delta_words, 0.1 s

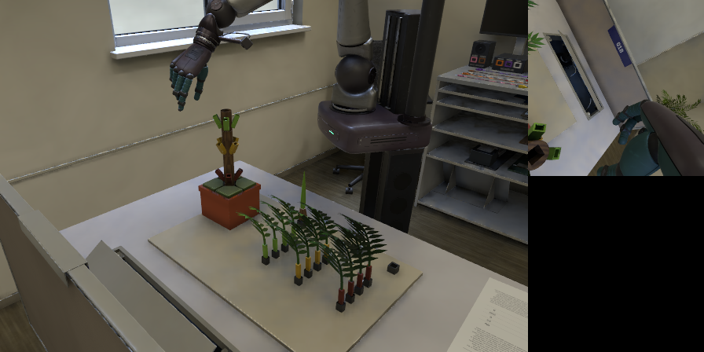R -198 300 1043, -25 95 16, -43 4 -90, 50, tips 15 8 126, 21 89 127, 6 57 112, -10 40 66, -22 39 59. Base. Camera 673, 0 45 89, 100 1 0

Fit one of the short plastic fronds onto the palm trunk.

R right 0 open 20t500480498i496517497m500486464r500500500l500500500 B500500500
